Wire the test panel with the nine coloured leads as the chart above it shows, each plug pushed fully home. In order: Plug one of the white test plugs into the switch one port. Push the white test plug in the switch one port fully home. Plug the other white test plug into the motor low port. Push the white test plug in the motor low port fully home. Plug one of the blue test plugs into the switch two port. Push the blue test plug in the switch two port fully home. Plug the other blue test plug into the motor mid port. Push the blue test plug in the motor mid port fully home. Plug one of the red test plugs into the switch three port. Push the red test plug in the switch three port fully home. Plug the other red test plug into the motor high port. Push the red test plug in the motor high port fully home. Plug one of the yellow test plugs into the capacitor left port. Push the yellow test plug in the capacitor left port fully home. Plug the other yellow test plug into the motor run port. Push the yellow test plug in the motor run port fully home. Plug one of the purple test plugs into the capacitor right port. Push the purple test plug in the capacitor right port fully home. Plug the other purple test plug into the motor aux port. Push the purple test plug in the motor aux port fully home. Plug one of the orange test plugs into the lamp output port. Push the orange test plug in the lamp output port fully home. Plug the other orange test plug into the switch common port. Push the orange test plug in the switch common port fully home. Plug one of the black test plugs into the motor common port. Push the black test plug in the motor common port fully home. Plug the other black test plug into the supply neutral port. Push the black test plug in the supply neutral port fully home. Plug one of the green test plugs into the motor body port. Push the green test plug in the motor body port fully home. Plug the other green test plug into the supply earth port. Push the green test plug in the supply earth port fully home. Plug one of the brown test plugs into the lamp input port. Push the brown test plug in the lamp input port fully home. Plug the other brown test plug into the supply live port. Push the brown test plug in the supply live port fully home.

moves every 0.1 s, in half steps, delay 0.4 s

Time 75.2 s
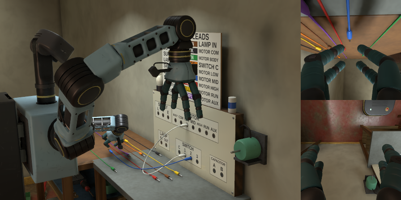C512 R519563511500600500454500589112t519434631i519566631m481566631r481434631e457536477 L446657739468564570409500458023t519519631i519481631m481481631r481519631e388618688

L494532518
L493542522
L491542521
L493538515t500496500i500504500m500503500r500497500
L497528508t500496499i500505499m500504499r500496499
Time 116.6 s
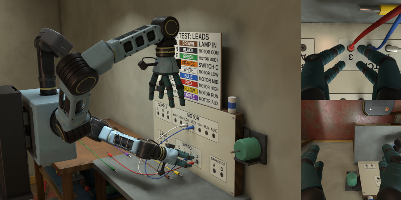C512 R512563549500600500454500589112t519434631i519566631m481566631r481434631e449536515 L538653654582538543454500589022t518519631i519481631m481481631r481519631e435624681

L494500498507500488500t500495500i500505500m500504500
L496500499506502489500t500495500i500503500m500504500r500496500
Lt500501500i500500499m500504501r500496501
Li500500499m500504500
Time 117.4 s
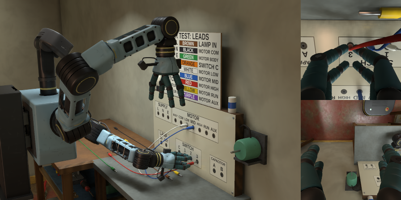C512 R511563549500600500454500589112t519434631i519566631m481566631r481434631e449536515 L536654653587522545454500589006t518510632i519488632m481490631r481511631e434626680

Lt500475485i500537474m500534472r500465472
hold
Lm500533474
Lr500467474
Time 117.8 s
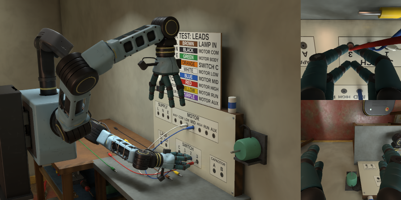C512 R512563549500600500454500589112t519434631i519566631m481566631r481434631e449536515 L536654653587521545454500589005t518510630i519489631m481494631r481506631e434626680

L499494502
L502492501
L503492502
L506494505
L512496507
L517496511
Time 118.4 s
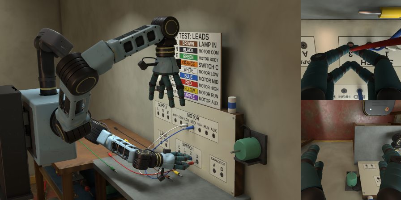C512 R512563549500600500454500589112t519434631i519566631m481566631r481434631e449536515 L536653653587521545454499589001t518508630i519491630m481496630r481505630e434626680

L520496513
L520498513
L520496513
L525498517
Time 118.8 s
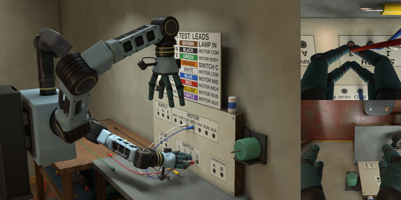C512 R511563549500600500454500589112t519434631i519566631m481566631r481434631e449536515 L537653653587521545454499589001t518508630i519491630m481496630r481505630e434626680

L528500519
L523500515500500497500
hold
L510498510t500477487i500533477m500531476r500469476e507490498
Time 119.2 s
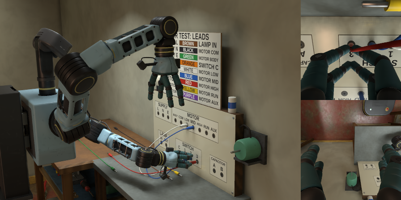C512 R511563549500600500454500589112t519434631i519566631m481566631r481434631e449536516 L539652654587522545454499589001t518508629i519491630m481496630r481505630e435625679

L502500507t500488494i500520488m500518488r500481487
L496500502t500503500i500501498m500497498r500502498
L494500501t500510502i500490501m500486501r500513501
L494498501t500511502i500489502m500486502r500513502
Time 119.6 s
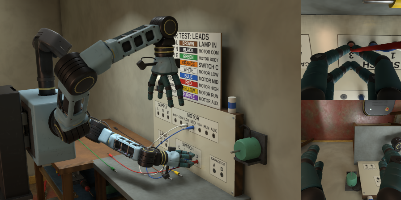C512 R511562549500600500454500589112t519434631i519566631m481566631r481434631e449536516 L541652655587522544454500589001t519509629i519491630m481496630r481505630e436624678

Lt500509502i500489502m500489502r500511502
Lt500503501i500495501
Li500499500
Lt500499500r500501500
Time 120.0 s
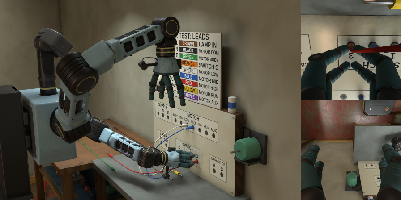C512 R512563550500600500454500589112t519434631i519566631m481566631r481434631e449536515 L541653656587521545454500589011t519515630i519487630m481489630r481511630e436623679

L497500500i500501500
hold
hold
hold
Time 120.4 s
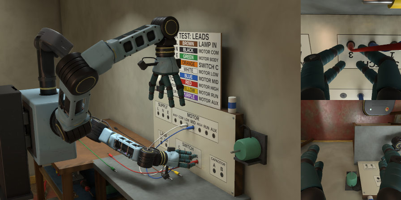C512 R511563549500600500454500589112t519434631i519566631m481566631r481434631e449536515 L541652655587521545454500589024t518520632i519480631m481481631r481519631e436624679

L496498499
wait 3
L493498500
L485496496
L470490487498500506500
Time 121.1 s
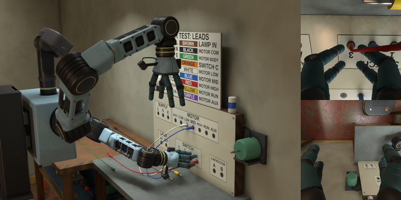C512 R512563549500600500454500589112t519434631i519566631m481566631r481434631e449536515 L541652655587521545454500589022t518519632i519481631m481481631r481519631e436624679

L454486478493500515500
L434480467487500527500
L418476463482500534500
L401476455483500532500e488510519
L389478451487498527500e488512513
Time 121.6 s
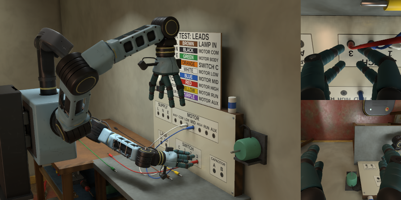C512 R512563549500600500454500589112t519434631i519566631m481566631r481434631e449536515 L538652654587523544455500589022t518519632i519481631m481481631r481519631e435624680

L382478450
L382472458496498509500
L392454483
L405436516499496504500
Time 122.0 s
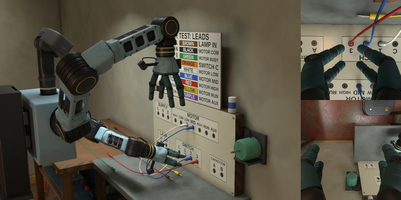C512 R511563549500600500454500589112t519434631i519566631m481566631r481434631e449536515 L524649647581541541455500589022t518519632i519481631m481481631r481519631e432626684

L421426558499494504500
L431428593499490504500
L432448622499486504500
L430470638498482506500e434488596
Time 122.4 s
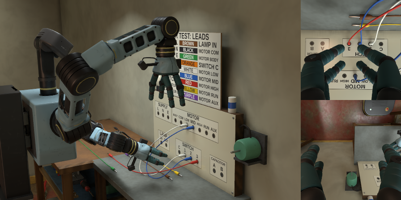C512 R511563549500600500454500589112t519434631i519566631m481566631r481434631e449536515 L506643641579547540455500589022t518519632i519481631m481481631r481519631e429629687

L426492647498478506500
L426508650496472505500
L425516651496466505500
L425522651496462505500
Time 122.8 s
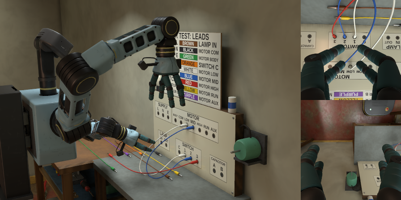C512 R512563549500600500454500589112t519434631i519566631m481566631r481434631e449536515 L494633656575550543451500587022t518519632i519481631m481481631r481519631e424628698

L423522650496458505500
L422524652496454505500e399470556
L424524653496448505500e408464548
L424524653496444505500
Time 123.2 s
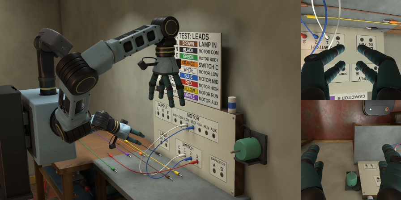C512 R511563549500600500454500589112t519434631i519566631m481566631r481434631e449536515 L482635681567553552438501579022t518519632i519481631m481481631r481519631e409626713

L424524653496440505500
L422524652495434504500
L422522652495430504500
L422522652493426502500
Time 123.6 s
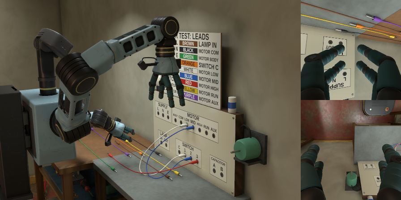C512 R511563550500600500454500589112t519434631i519566631m481566631r481434631e449536515 L469639706550557565421501561022t518519632i519481631m481481631r481519631e391622723

L422524652494420501500
L423524650494416501500
L425526644496416499500
L429528632496420499500
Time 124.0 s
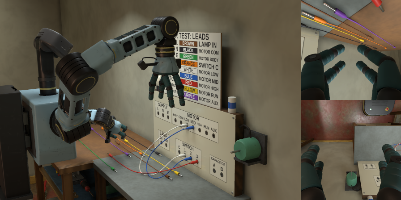C512 R511563550500600500454500589112t519434631i519566631m481566631r481434631e449536515 L456643731523560577404500528022t518519632i519481631m481481631r481519631e379616727

L441536611496434499500e513502500
L453544585498452499500
L469542554498472499500
L481536528
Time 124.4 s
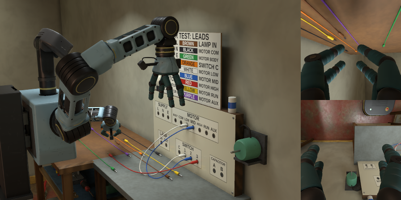C512 R511563550500600500454500589112t519434631i519566631m481566631r481434631e449536515 L444648755487563577402500483022t518519632i519481631m481481631r481519631e376614728

L490522513
hold
hold
hold
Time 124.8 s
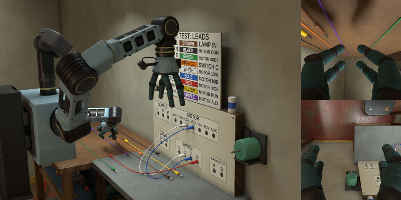C512 R511563550500600500454500589112t519434631i519566631m481566631r481434631e449536515 L436655769467564569409500457022t518519632i519481631m481481631r481519631e377615728

L498500499
hold
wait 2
L501500498
hold
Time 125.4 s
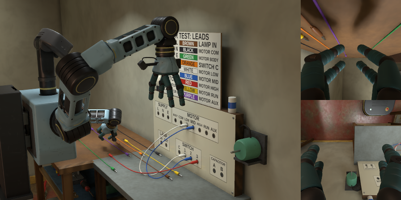C512 R511563550500600500454500589112t519434631i519566631m481566631r481434631e449536515 L435657770467564569410500457022t518519632i519481631m481481631r481519631e377616728

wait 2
L498498499 B500499500
B500492500
B500479500
B500464500
B500453499
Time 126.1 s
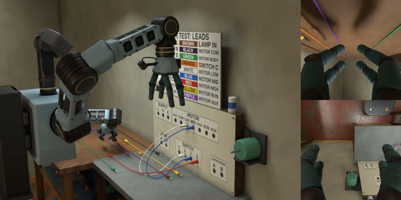C512 R511563550500600500454500589112t519434631i519566631m481566631r481434631e449536515 L436657769467564569410500457022t518519632i519481631m481481631r481519631e378616728

B500447499
B500447500
B499451500
B499460500
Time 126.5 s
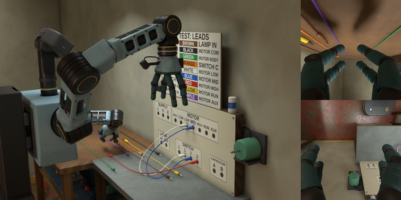C512 R514562544500600499454501589112t519434631i519566631m481566631r481434631e453536508 L439658763467565568410500457022t518519632i519481631m481481631r481519631e382616720

B500473500
B500488500
hold
hold
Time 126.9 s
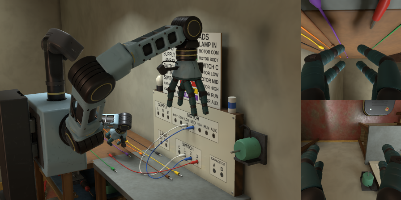C512 R526563521499600500454500589112t519434631i519566631m481566631r481434631e463536488 L451656741467564569410500457022t518519632i519481631m481481631r481519631e392616700

hold
hold
hold
hold
